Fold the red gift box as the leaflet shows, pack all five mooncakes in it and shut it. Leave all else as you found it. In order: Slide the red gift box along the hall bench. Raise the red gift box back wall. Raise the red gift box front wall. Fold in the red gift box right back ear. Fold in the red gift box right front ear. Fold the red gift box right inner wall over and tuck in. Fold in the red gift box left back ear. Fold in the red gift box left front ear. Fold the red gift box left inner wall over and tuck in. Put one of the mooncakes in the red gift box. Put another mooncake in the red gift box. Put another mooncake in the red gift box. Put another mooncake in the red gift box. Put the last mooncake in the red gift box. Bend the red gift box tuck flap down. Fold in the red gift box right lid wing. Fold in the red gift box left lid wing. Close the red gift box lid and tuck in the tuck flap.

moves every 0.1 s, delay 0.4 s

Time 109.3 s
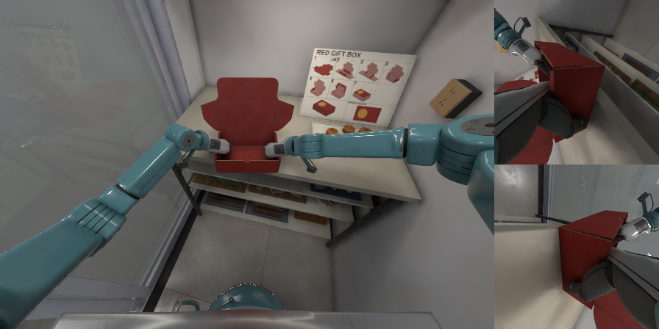C550 R531618372513560579402522500003t516539623i520558624m505556624e596546298 L474619371486571569401484497004t516462622i521442623m504443624e420588281 E500550

L501512499508502501500i500513495m500509496
L500512499508502501500
hold
L501511500
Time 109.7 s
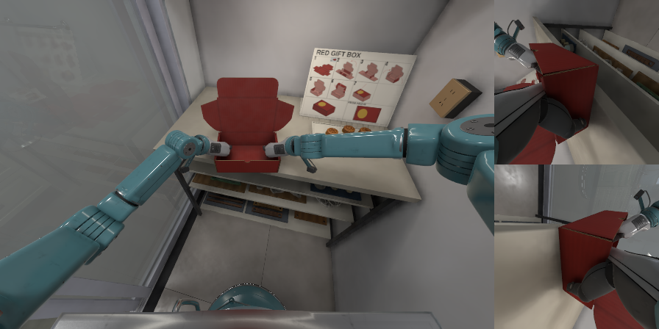C550 R531618372513560579402522500003t516539623i520558624m505556624e596546298 L474619371486564576402483497004t516462623i521442623m504444624e419590278 E500550

L501508500505501500500
L500505500
L500502500
R503512500503499499500 L501501500
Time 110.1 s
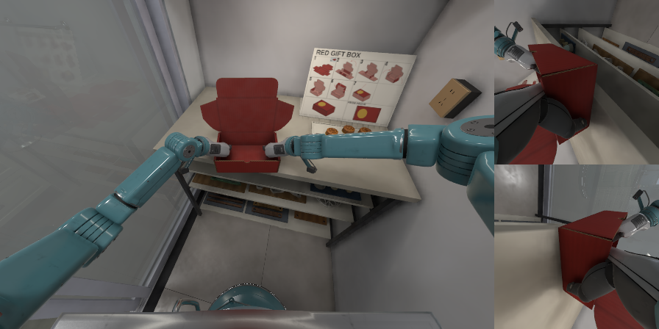C550 R530618372513559580402522500003t516539623i520558624m505556624e596547298 L474619371486561578402482497003t517462623i522443623m504444624e418591277 E500550

L501501500
hold
hold
hold
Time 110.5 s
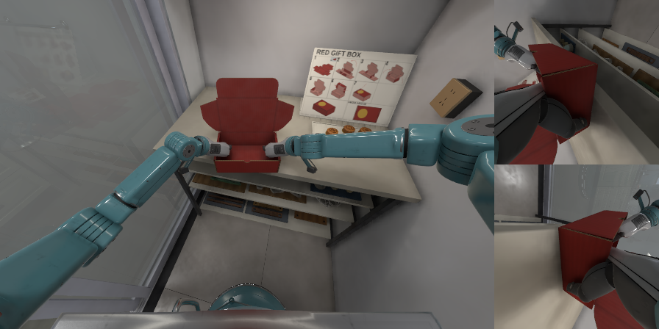C550 R530618371513559579402522500003t516539623i520558624m505556624e597546297 L474619371486562577402482497004t517462623i522442624m504444624e418591277 E500550

Re507525491
Re510534488
Re509537486
Re507538485
Re505538484
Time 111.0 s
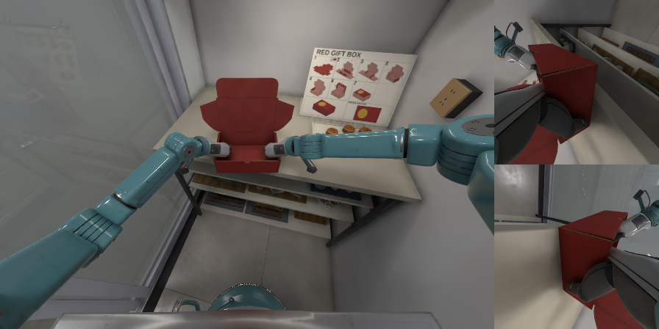C550 R530618371513559580403522499003t516539623i520558624m505556624e597546297 L474618371486561578402482497003t518462623i522442624m504444624e418591277 E500550

Re503538484
Re501538483
Re498538482
Re495538482
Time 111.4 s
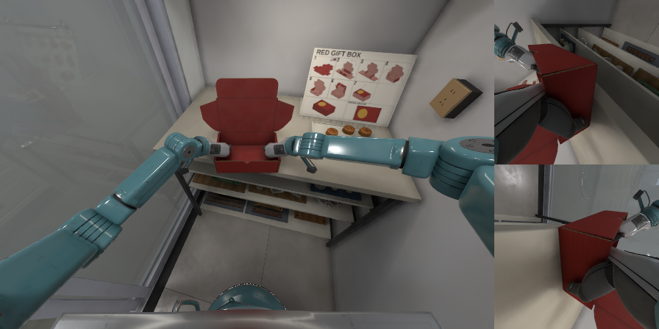C550 R530618371513559580403522499003t516538623i520558624m505556624e599556294 L474619371486561578402482497003t518462623i522442624m504444624e418591276 E500550

Re493538481
Re490537481
Re487536481 Lt500475488
R503512500e483535480
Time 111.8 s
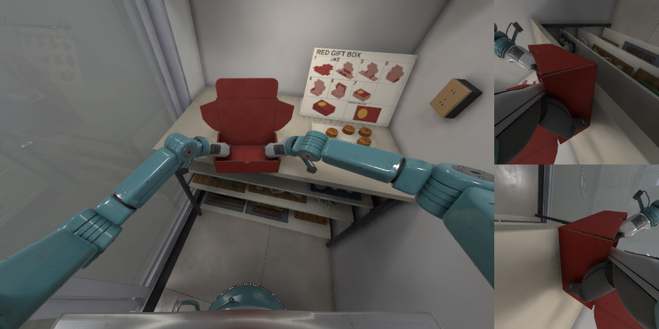C550 R530618371513559580402522499003t516538623i520558624m505556624e600568289 L474619371486561578402482497003t518462623i522442624m504444624e418591276 E500550

Re480534480
Re477532480
Re473530480
Re470528480
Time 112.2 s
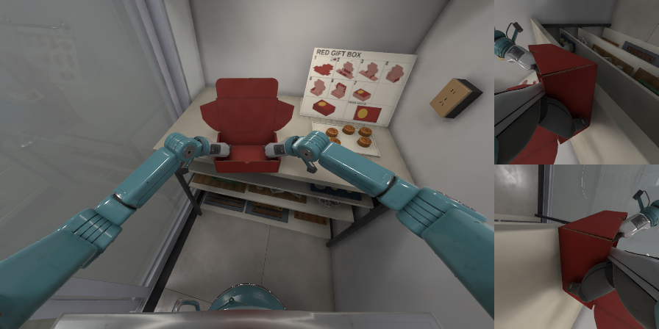C550 R530618371513559580402522499003t516538623i520558624m505556624e596581283 L474618371486561578402482497003t518462623i522442624m504444624e418591276 E500550

Re467525481
R504513500e473519484
Re486511489
hold
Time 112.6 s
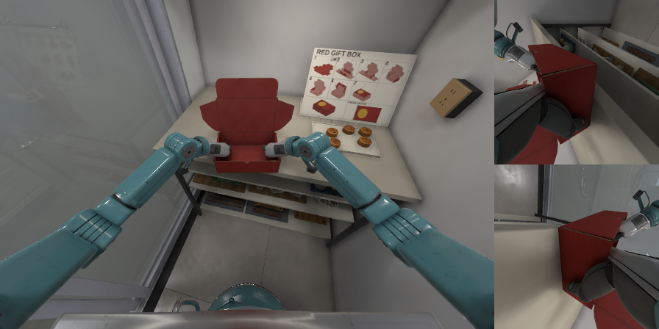C550 R530618371513558580402522499003t516538623i520558624m505556624e586592277 L474618371486561578402482497003t518462623i522442624m504444624e418591276 E500550

hold
L500501501500500500500
hold
hold
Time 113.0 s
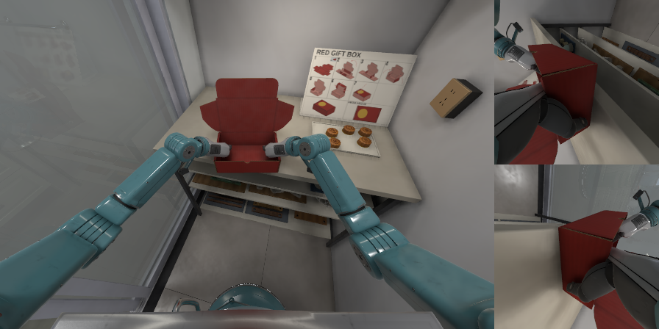C550 R530618371513558580402522500003t516538623i520558624m505556624e575599273 L474618371486561578402482497003t518462623i522442624m504444624e418591276 E500550

Lt499475488
hold
R504511500 Lt499482493i499510496m501506497
R504509500 Lt500495498i500503499m500502499
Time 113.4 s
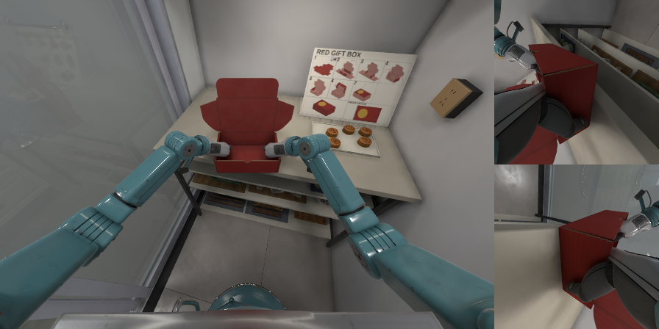C550 R530618371513559580402522499003t516539623i520558624m505556624e575599272 L474619371486563577402482497003t517462623i522442624m504444624e418591277 E500550

R504507500 L501496500502501498500t500501500i500499500m500499500
R504504500 L500480497494501493500t500501500i500499500m500499500
R503502500 L499462494484501489500t500501500i500498500m500498500
L499454490477500488500t500502500i500498500m500498500
L501457485477497488500t499507500i500493500m500492499
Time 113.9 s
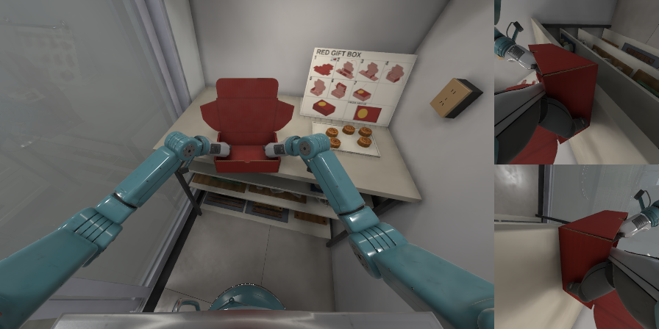C550 R530618371513559580403522499003t516539623i520558624m505556624e575599273 L474618371486562577402482497005t518463623i522442624m504444625e418591277 E500550

L507470479483490487500t498513501i500487501m500486500
R504503499 L513483475490482486500i499489501m500488500
R510503496 L514490473493477485500t498508501i499494501m500493501
R517504493 L515491472494477485500
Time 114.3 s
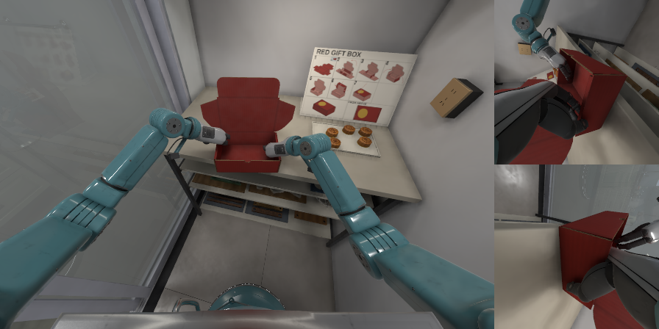C550 R531618371513558580403523499003t517539623i520558624m505556624e575599272 L474604366497580560400497499010t518465623i522439624m504441625e416584282 E500550

R521503490 L514490473494477485500
R524503489501500500500 L510489475494477486500t500501500
R525504488 L500486479494476485500
R525504489 L490484483494477485500e510515484
